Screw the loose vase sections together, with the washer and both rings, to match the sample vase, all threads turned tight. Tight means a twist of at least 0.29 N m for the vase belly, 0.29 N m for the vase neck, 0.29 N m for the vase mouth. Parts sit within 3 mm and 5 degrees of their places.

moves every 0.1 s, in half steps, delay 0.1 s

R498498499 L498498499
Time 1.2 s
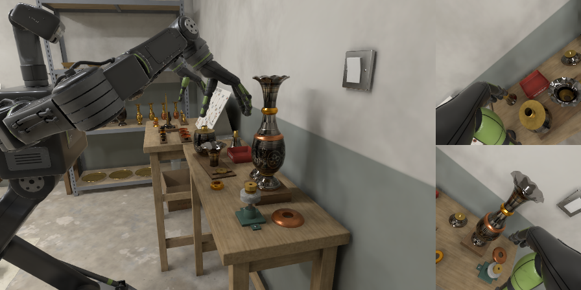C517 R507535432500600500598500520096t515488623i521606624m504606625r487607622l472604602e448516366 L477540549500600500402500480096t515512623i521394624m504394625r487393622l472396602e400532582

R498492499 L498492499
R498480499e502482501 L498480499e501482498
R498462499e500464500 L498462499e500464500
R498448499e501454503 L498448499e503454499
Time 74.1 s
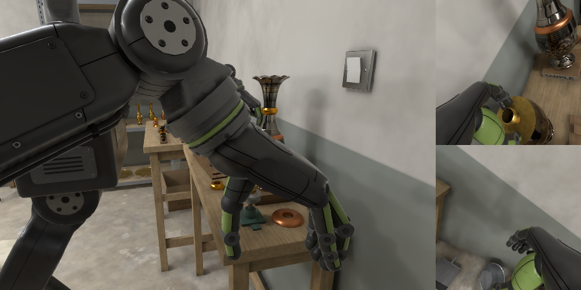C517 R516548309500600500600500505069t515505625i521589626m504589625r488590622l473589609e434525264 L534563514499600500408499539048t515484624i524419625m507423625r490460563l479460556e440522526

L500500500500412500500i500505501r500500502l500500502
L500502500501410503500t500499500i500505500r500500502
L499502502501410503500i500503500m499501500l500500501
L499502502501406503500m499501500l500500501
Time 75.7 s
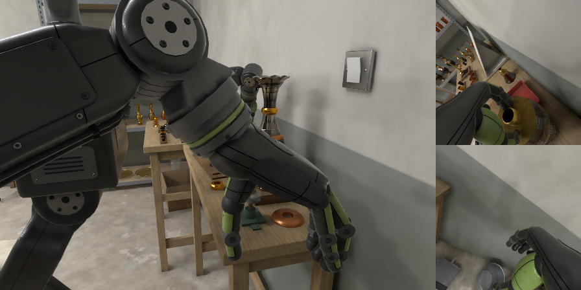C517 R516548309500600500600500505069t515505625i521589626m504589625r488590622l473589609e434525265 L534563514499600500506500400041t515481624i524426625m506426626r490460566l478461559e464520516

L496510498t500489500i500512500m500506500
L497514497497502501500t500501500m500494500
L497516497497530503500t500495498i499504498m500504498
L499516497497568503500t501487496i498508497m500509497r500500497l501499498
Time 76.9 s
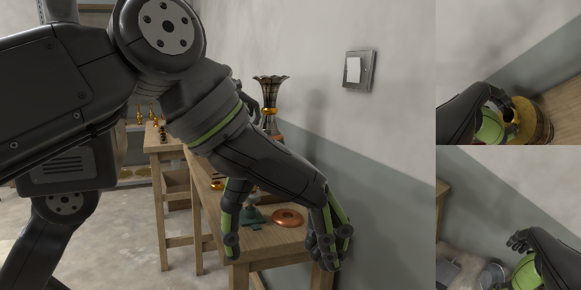C517 R516548309500600500600500505069t515505625i521589626m504589625r488590622l473589609e434525265 L534563514501600500403501475022t515472624i524434625m506436625r490460560l479460554e437521527

L498518499498598504500r500499497l500499498
L496518498498598504500
L496518498499598502500
L496518498499600502500t501481494r500499499l500499498
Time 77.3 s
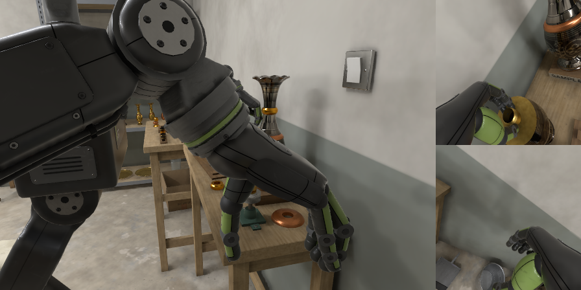C517 R516548309500600500600500505069t515505625i521589626m504589625r488590622l473589609e434525265 L534563515501600500410501544022t515472624i524434625m506437625r490459557l478459552e438523527

L496516498498594504500
L497516497498560504500
L496516498499524502500t503481494m500510496r499499499
hold
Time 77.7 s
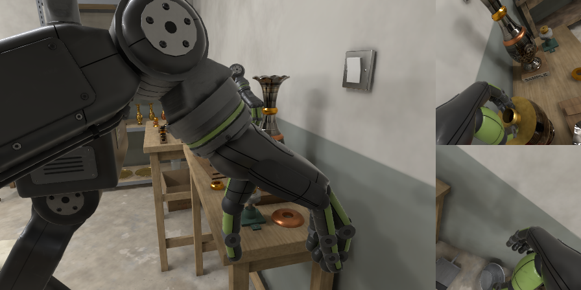C517 R516548309500600500600500505069t515505625i521589626m504589625r488590622l473589609e434525265 L535563514500600499444501583022t514472624i524435625m506437625r490458556l478458551e452525522

L494516499
L497500501500500500500t502485496i499508498m500507497
Lt501495499i499503499m500502499
L497500501499502502500t500501500i500499500m500499500
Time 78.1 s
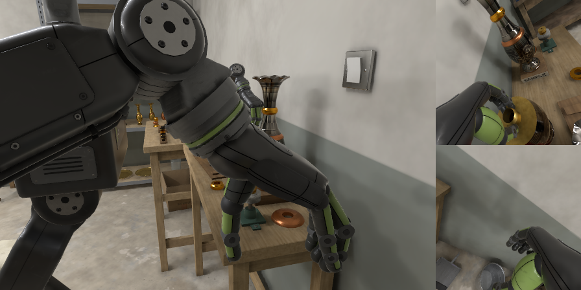C517 R516548309500600500600500505069t515505625i521589626m504589625r488590622l473589609e434525265 L534563514500600500445500583022t514472624i524435625m506437625r490457556l478458550e452525522

L496494500499502502500t500503500i500497500m500497500
L496488498500494500500t500505500i500495500m500495500
L496488498500458500500t500517500i500482500m500481500r500501504l501502504
L496492500500422500500t501527500i500473500m500471499l500501503
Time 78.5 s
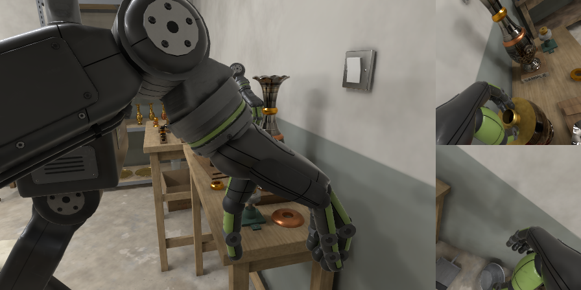C517 R516548309500600500600500505069t515505625i521589626m504589625r488590622l473589609e434525264 L535562514499600500441500580030t514477624i524431625m506432625r490457556l478458550e452524522

L496496500500408500500t501533499i499469500m500466500r500502507l501502506
L498496499501408498500m501475500r500500504l500501502
L499498497500410500500r500500504l501502503
L499498497500412500500i500496499r500500502l501501503
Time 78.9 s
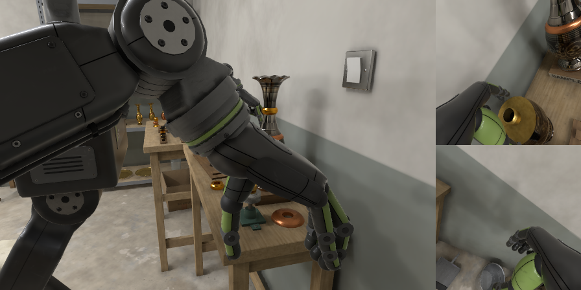C517 R516548309500600500600500505069t515505625i521589626m504589625r488590622l473589609e434525265 L534562515499600500404499527096t515510623i523397625m506396625r490459562l478460556e438523527

L501498498500410500500m500499500r500500502e495488502
L500498500500406500500r500500502
L500498500500404500500l500500501
L500498500502400501500r500501501
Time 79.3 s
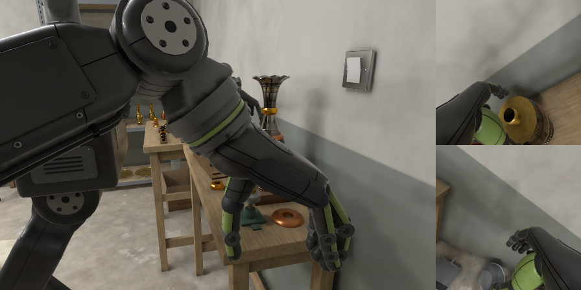C517 R516548309500600500600500505069t515505625i521589626m504589625r488590622l473589609e434525265 L534562514500600499408499460096t515512623i524394624m506394625r490459565l479461559e437521527

L500498500501398503500
L501498498501398503500e581498471
L500498500501398503500
L500498500501398503500e588496457
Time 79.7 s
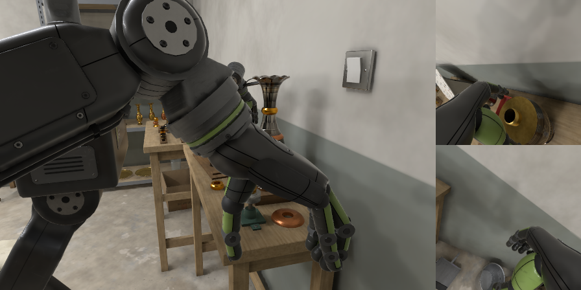C517 R516548309500600500600500505069t515505625i521589626m504589625r488590622l473589609e434525265 L534561514500600499459499409096t515512623i524394624m506393625r490460566l479461559e451522523

L498500499501418503500e570486462
L496498498501456503500
L496498500
hold
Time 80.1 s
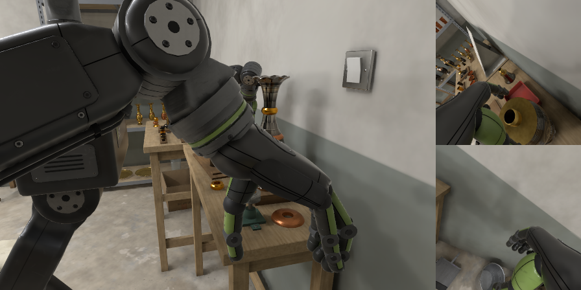C517 R517548309500600500600500505069t515505625i521589626m504589625r488590622l473589609e434524265 L534561514500600499506499400096t515512623i524394624m506393625r490460566l479461559e464520516

hold
hold
hold
hold
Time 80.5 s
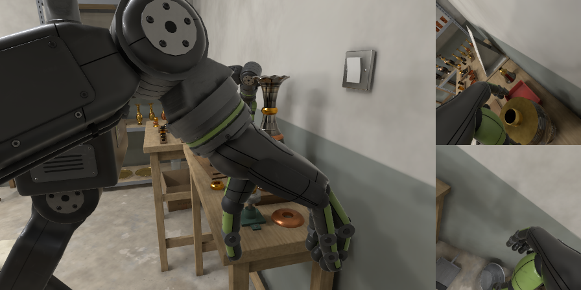C517 R516548309500600500600500505069t515505625i521589626m504589625r488590622l473589609e433524265 L534561514500600499505499400096t515512623i524394624m506393625r490460566l479461559e464520516

hold
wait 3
L497500503
hold
hold
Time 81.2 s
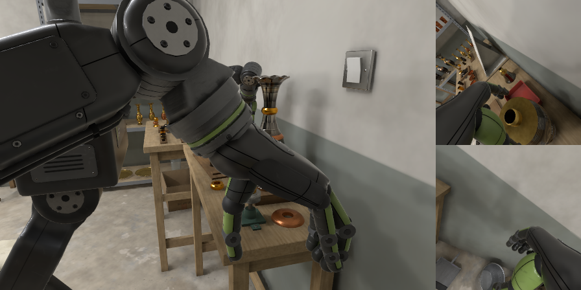C517 R516548309500600500600500505069t515505625i521589626m504589625r488590622l473589609e433524265 L534562514500600499505499400096t515512623i524394624m506393625r490460566l479461559e464520516

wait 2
L498500499
L501510498e503494499
L503522499503500499500e505490498
L500528500
L498526499
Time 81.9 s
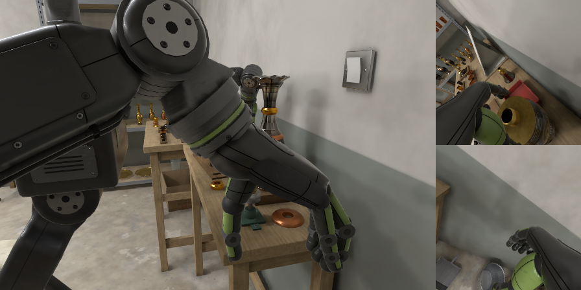C517 R516548309500600500600500505069t515505625i521589626m504589625r488590622l473589609e434525265 L535564514500600500505500400096t515512623i524394624m506393625r490460566l479461559e464519516

L498516499
hold
L497500501
hold
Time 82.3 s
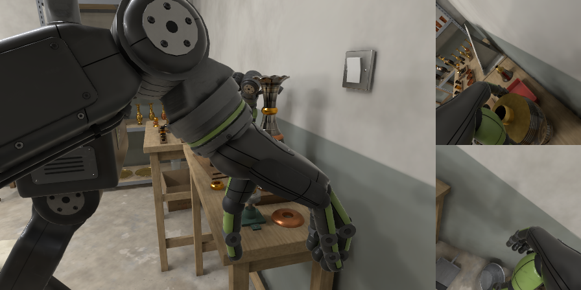C517 R516548309500600500600500505069t515505625i521589626m504589625r488590622l473589609e434525264 L535568514500600500505500400096t515512623i524394624m506393625r490460566l479461559e464520516

L497498501t500498501i500502501m500501500
Lt500484501i500515501m500512500
Li500514501
Lt500492501i500501500m500512500
Lt501489505i499502501m500502500
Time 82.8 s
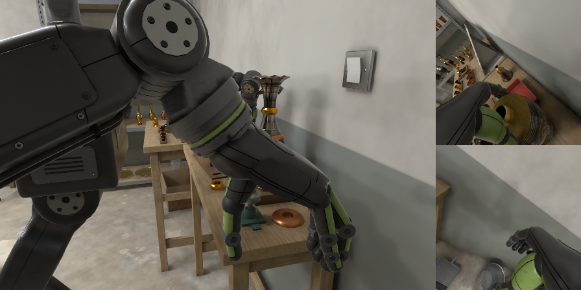C517 R516548309500600500600500505069t515505625i521589626m504589625r488590622l473589609e434525265 L535568514500600500505500400096t514510621i524400625m506399625r490460566l479461559e464520516

Li499504502r500500499l500499499
Li499507502m500504501r500499498l500499498
Lt500492502i499507502m500506501r500500497
Lt500491502r500500497l501500498
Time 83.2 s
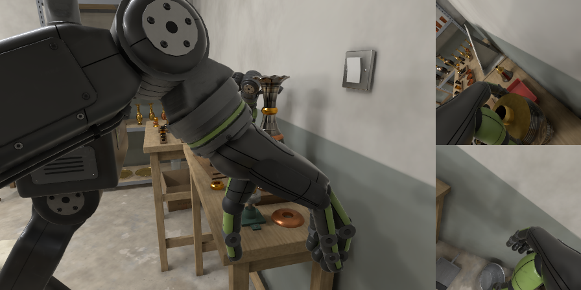C517 R516548309500600500600500505069t515505625i521589626m504589625r488590622l473589609e434525265 L535568514500600501505501400092t515506625i524399625m506399625r490460565l478461558e464520516

Lt500489502i499508501m500507500r500500498
hold
Lt500487502i499509501m500507500r500499499l500499499
L497508501t500486503m500508501r500499498
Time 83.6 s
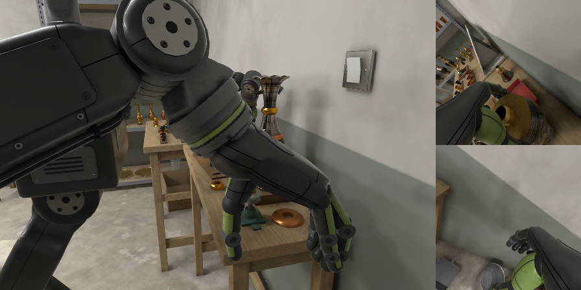C517 R516548309500600500600500505069t515505625i521589626m504589625r488590622l473589609e434525265 L535568514500600501505501400091t515506625i524400625m506400625r490460562l479461556e464520516

L498520499t500484503i499509502l500499499
L496526498497524501500
L496526500497564501500t501481503i499511502m500510501r500500499l500500499
L497526503497590501500
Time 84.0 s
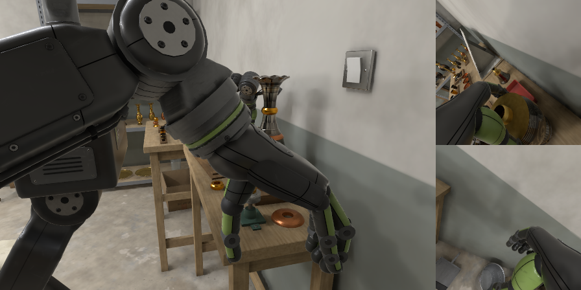C517 R516548308500600500600500505069t515505625i521589626m504589625r488590622l473589609e434525265 L535569514501600501493501400093t514506625i524399625m506398625r490459561l479460555e463521517

L497528503498596504500
L495528502498590504500
L495528502499558502500
hold
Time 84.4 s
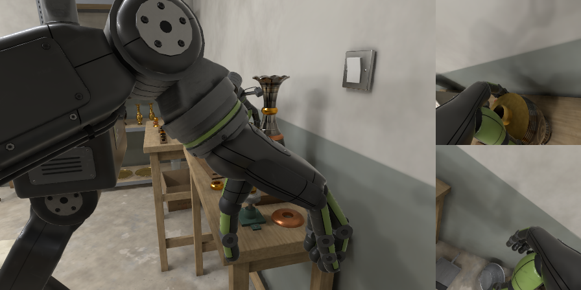C517 R515548309500600500600500505069t515505625i521589626m504589625r488590622l473589609e434525264 L535569514501600500434501425093t515507625i524400625m506399625r490459560l478460554e448521524

Lt500480503i499511502
Lt501478503
L497526503498504504500
L497530503498518504500t501476503i499513502m500512500r500499499l501500499
L498534504500532504500t501475502m500513500
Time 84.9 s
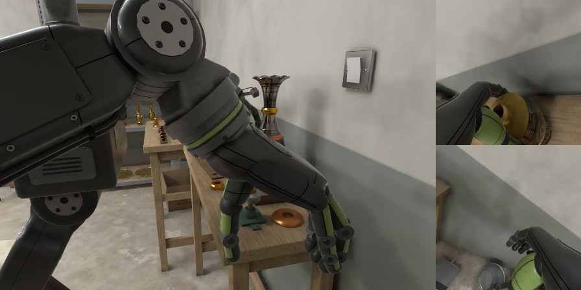C517 R516548308500600500600500505069t515505625i521589626m504589625r488590622l473589609e434525265 L535570514502600500430501428093t515506625i524399625m506398625r490459560l478460554e445521525

L498536504500544504500t501473503i499514503m501514501
L498532505498548504500
L496530505498532504500t501470503i499516503m501515501r500500499l500499499
L498530505498512504500t501468503m501516501
